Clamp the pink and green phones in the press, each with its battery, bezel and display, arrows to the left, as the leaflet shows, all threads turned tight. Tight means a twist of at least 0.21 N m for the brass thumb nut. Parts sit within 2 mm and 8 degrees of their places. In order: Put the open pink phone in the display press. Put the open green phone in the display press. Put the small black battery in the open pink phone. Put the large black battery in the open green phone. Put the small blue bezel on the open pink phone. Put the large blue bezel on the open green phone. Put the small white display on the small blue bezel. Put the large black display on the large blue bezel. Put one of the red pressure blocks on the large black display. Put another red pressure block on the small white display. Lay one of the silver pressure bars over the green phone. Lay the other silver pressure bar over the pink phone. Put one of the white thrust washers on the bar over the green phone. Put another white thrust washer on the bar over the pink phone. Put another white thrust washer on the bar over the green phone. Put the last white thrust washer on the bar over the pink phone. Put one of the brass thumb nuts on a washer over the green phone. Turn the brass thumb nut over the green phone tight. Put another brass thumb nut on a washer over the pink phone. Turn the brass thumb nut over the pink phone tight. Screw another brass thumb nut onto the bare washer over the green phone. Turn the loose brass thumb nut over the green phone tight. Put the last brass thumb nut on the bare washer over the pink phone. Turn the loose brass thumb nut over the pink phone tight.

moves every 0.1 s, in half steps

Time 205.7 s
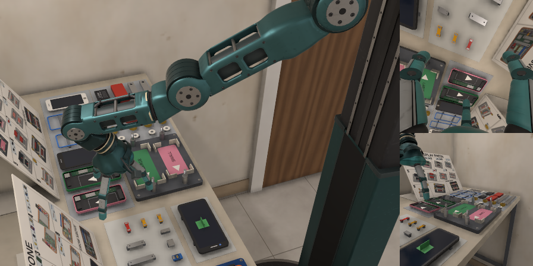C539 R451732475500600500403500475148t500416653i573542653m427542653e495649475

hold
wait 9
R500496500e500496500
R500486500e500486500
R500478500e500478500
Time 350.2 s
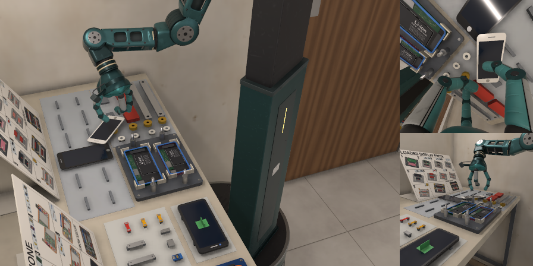C539 R441738561514599495442512581052t500515628i538522652m462522653e486676594

R442550547504490498500t500500501
R466534529503494500500
R485518514t500500501
R496506505t500500502
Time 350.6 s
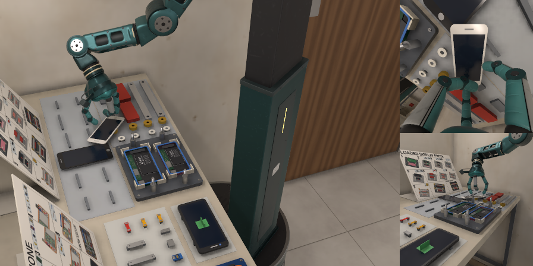C539 R432746569516599497438512578052t500515629i538522652m462522653e474669594

hold
Rt500499502
Rt500498503i505503501m503498500
Rt500483513i507504500m507496502
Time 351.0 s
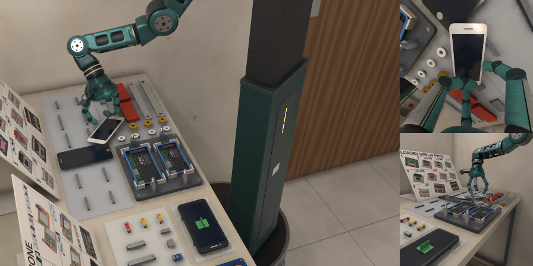C539 R432746569515599498438511578052t500514632i539523652m462522653e474669595

Rt500491503m511493499
Rt500490503i503502500m515491496
Rt500490502m515491495
Rt500490502m515492494
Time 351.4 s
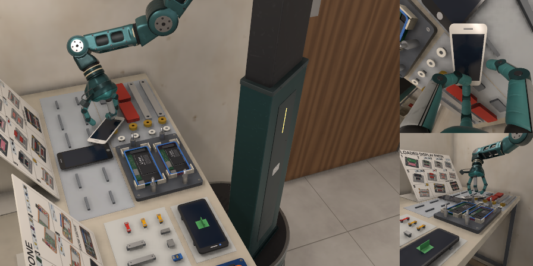C539 R432746569515599498438511578035t500500639i545526652m478513650e474669594

Rt500490502m514492494
Rt500490501m513493494
Rt500490501m511493494
Rt500485505m511494495
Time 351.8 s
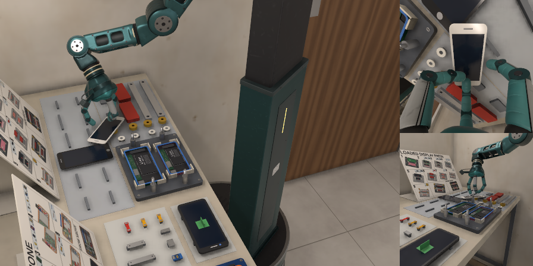C539 R432746569515599498438511578032t500487641i545526653m493504643e474669595

Rt500473511m510494495
Rt500474509m510494495
Rt500474506m510495494
Rt500492502m505497499
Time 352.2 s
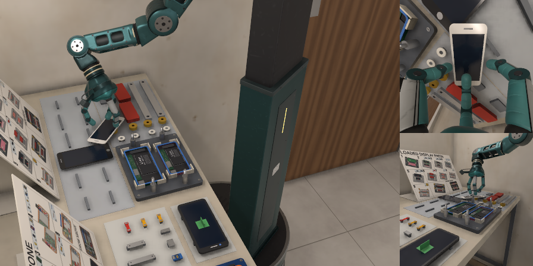C539 R432746569515599498438511578051t500457652i545526653m506497637e474669595

Rt500491501m504498497
hold
hold
hold
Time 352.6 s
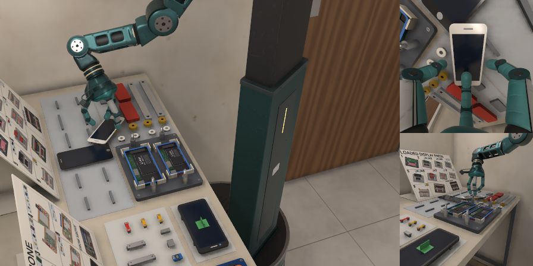C539 R432746569515599498438511578060t500448653i545526653m509495634e474669595

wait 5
R498506503502500501500
R496514505
R500522503502498501500
R502524501
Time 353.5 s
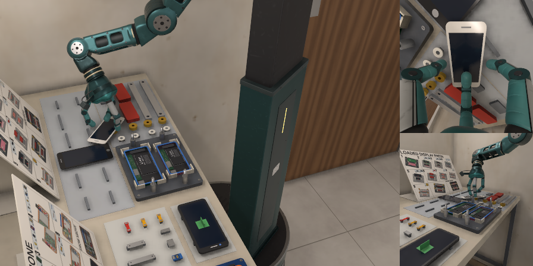C539 R432749569514599499438510578060t500448653i545526653m509495634e473669594

R503518500
R500510500
hold
hold
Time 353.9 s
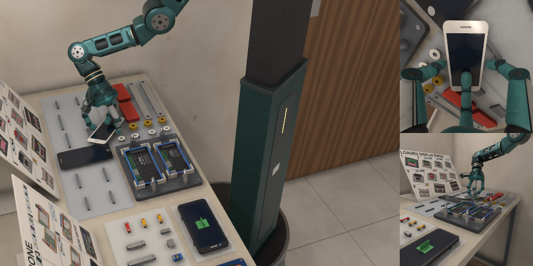C539 R432751569514599499437510577059t500448653i545526652m509495634e472668594

Rt500508499i499499500
Rt500508500i494496500
Rt500506500
R503502500
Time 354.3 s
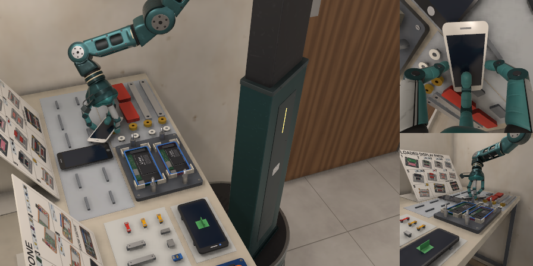C539 R432751569514599499437510577053t500455653i542524652m509495634e472668594

Rt500502500
Rt500503500
Rt500504499
Rt500504499
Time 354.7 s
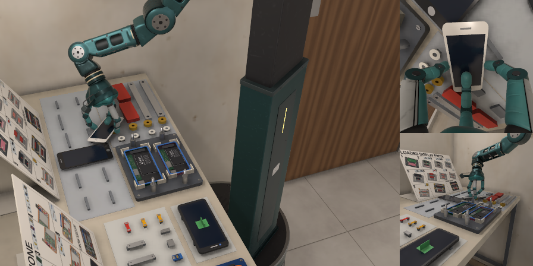C539 R432751569514599499437510577052t500455653i542524652m509495634e472668594

R502502501t500504499
Rt500504499
hold
hold
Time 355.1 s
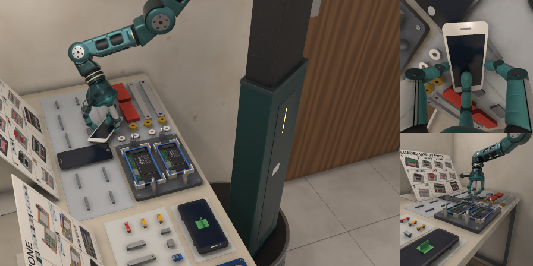C539 R432751569514599499437509577052t500456652i542524652m509495634e472668594

R502494501t500503500
R502488501t500502501
R500482500
R500480500t500500501i496498500
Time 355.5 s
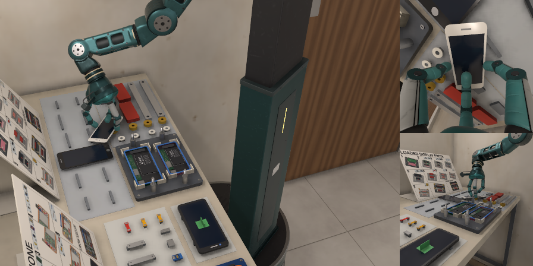C539 R432749569514599499437510577049t500458653i539523652m509495634e473669594

R500486500t500498500
hold
R500500500
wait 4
Rt500492499i506503500
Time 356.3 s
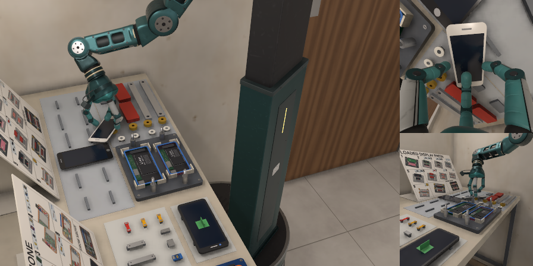C539 R432747569514599499437510577049t500456653i538522653m509495634e474670594

hold
Rt500494500i506504500
Ri504502500
hold
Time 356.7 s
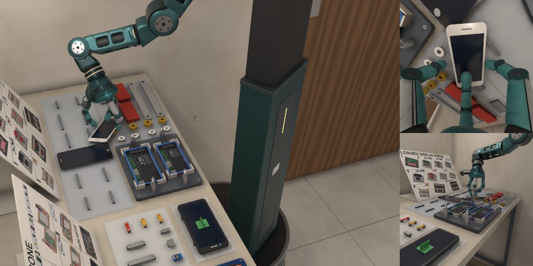C539 R432747569514599499437510577059t500448653i544525653m509495634e474669594

hold
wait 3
R498500503497496498500
R496500505494492495500
R495502504492492494500
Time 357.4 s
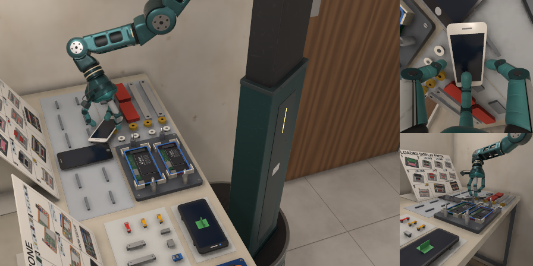C539 R432748570516599497435513575059t500448653i545526653m509495634e472668595

R495504504494492495500
R498510503
R499514502
R502514501
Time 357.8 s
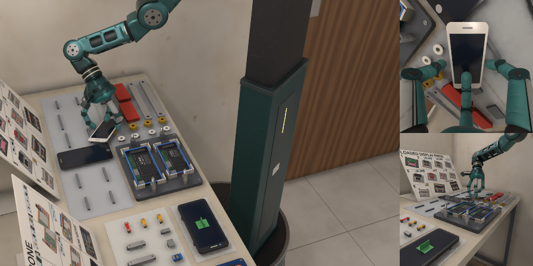C539 R431750570518598495433516573059t500448653i545526653m509495634e466664595

R502508501
R503504500
hold
R507502498
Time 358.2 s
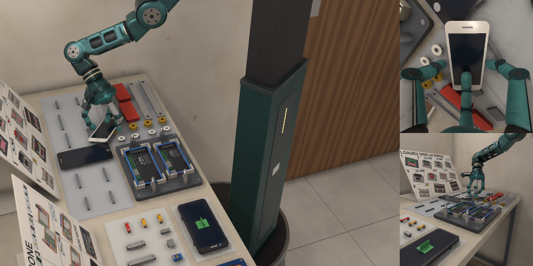C539 R432751570518598495433516573059t500448653i545526652m509495634e466664594

R510500497
R511500498i501500500
R511500498
R511500498
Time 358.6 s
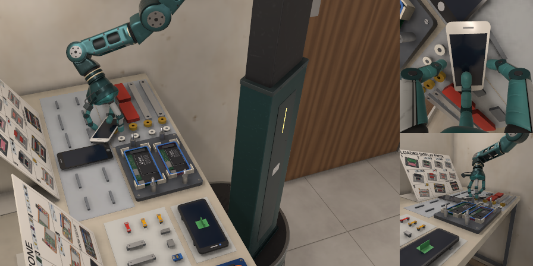C539 R433751570518598495433516573060t500448653i546526652m509495634e469666595

R511502498499500502500
R510502497501500506500i499499500
R510502497504500508500i498499500
R510500497503500510500
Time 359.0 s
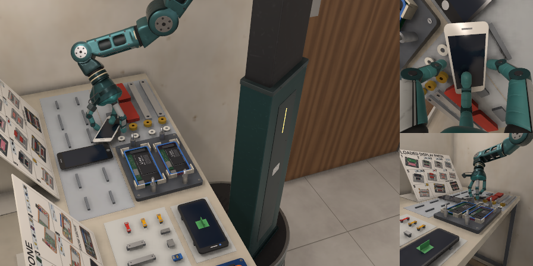C539 R435751569514599496433513573060t500448653i545526652m509495634e475670595

R510500497503500510500
R508500499503500510500i500500501
R508500499503500510500i501500500
R508500499503500510500
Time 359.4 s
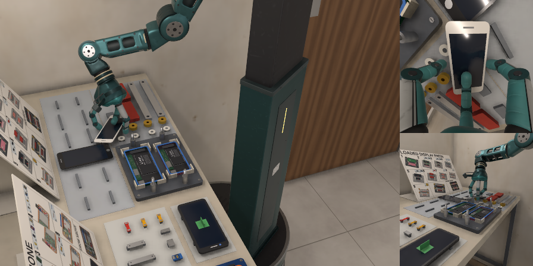C539 R437751569507600498432506573060t500448653i545526653m509495634e483674595

R507500498502500507500
R503502500501500506500
R500502500502500504500
R497504500502500504500
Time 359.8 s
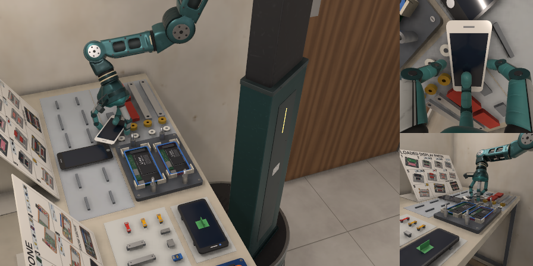C539 R438751569503600499432502573060t500448653i545526652m509495634e486676595

R497504500501500506500
hold
hold
hold
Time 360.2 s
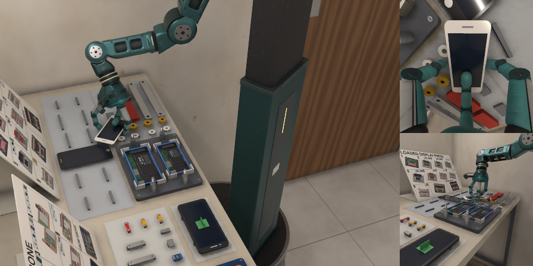C539 R437752569500600500432500573060t500448653i545526652m509495634e488677596

hold
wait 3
R496500499
R494500498
hold
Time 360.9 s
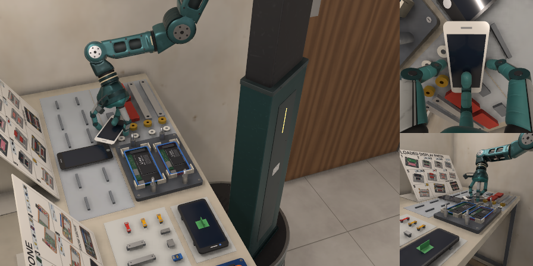C539 R437752569500600500432500573060t500448653i545526652m509495634e487676595

hold
hold
Rt500508500i495497500
hold
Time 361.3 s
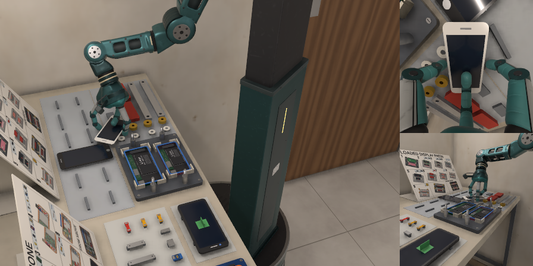C539 R437752569500600500432500573056t500452653i543525652m509495634e487676595

Ri495497500
Ri496498500
Rt500503499i495497499
Ri494497500
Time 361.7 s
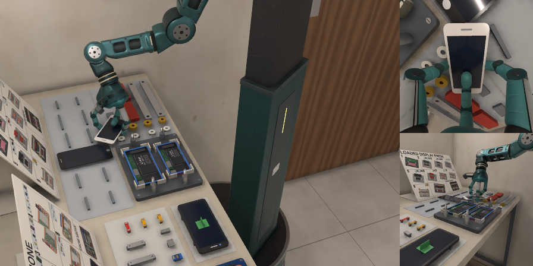C539 R437752569500600500432500573052t500455653i541523652m509495634e487676595

Rt500504498i494497499
Rt500505499
Rt500506499i494497499
Rt500506500
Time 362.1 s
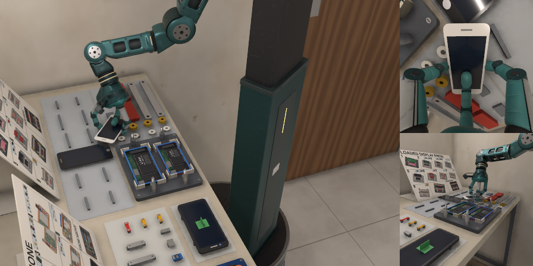C539 R437752569500600500432500573051t500456652i540523652m509495634e487676595

hold
hold
R500492500t500494501i503502501
R500482500t500490501i504502501
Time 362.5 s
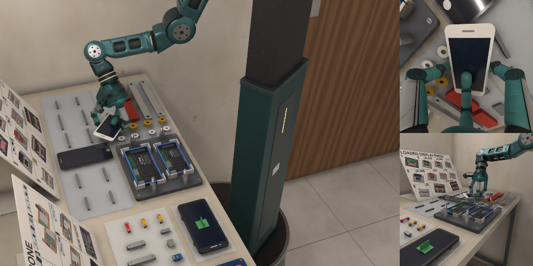C539 R437751569500600500432500573048t500456653i537522652m509495634e487676595

R500476500t500490501i505503501
R502476501t500498500i501501500
R502486501t500504500i499500500
hold
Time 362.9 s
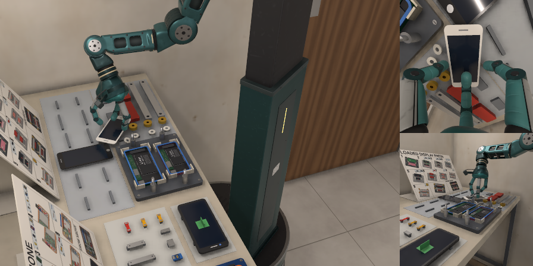C539 R437747569500600500432500573052t500453653i540523653m509495634e488677596

Rt500504500
hold
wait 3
Rt500494500i504503500
hold
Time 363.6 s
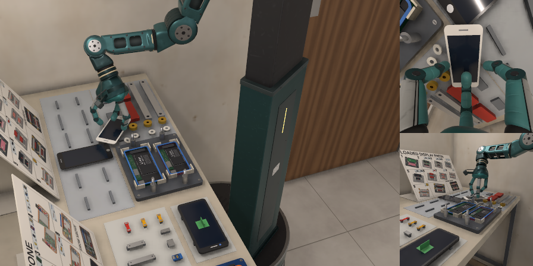C539 R437747569500600500432500573053t500453653i541524653m509495634e488677596

hold
hold
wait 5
R503504500500498500500
R504508501500496500500
